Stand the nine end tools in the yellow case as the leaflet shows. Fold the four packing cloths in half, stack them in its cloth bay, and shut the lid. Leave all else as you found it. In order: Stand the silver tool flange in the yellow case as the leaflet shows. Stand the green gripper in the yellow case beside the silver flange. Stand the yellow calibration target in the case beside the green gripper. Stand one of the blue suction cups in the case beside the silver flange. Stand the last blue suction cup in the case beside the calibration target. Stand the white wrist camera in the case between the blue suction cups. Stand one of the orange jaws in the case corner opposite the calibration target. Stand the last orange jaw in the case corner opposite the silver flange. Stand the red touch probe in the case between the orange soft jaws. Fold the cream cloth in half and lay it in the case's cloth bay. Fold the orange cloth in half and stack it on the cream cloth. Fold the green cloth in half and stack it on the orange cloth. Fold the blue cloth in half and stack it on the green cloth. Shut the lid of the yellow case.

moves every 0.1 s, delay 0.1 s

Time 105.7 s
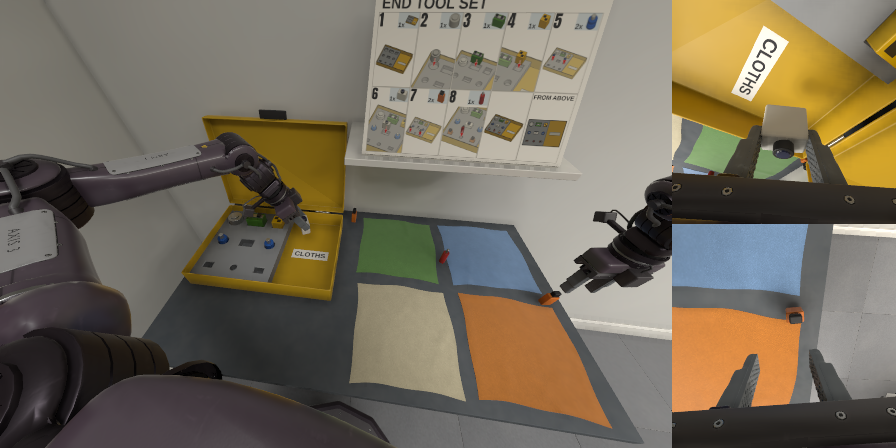C545 R645622316500600500600500502050e619533247 L477624374542589516464500593043e399549306 E522545

L476500498500484500500
L476499498500484500500
L476499497500484500500
L475499497500484500500
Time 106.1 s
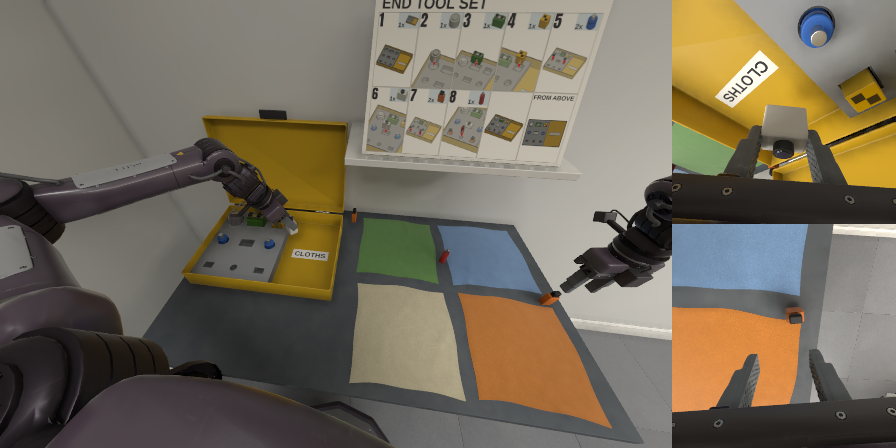C545 R645622316500600500600500502050e619533247 L466624373537589527442500581043e392551298 E522545

L475499497500484500500
L475499497500484500500
L475499498500484500500
L475499497500484500500
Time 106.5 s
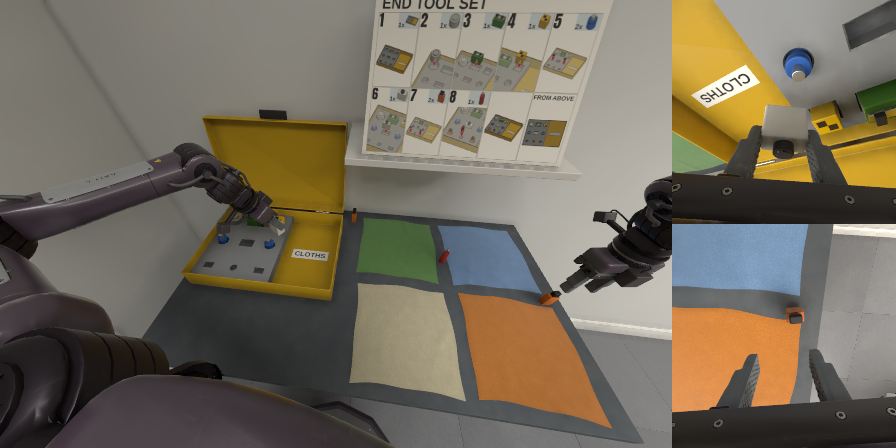C545 R645622316500600500600500502050e619533247 L455624372530589535423500564043e387553291 E522545

L474500497500484501500
L473501497500484501500
L473503497500484500500
L473506496500484500500
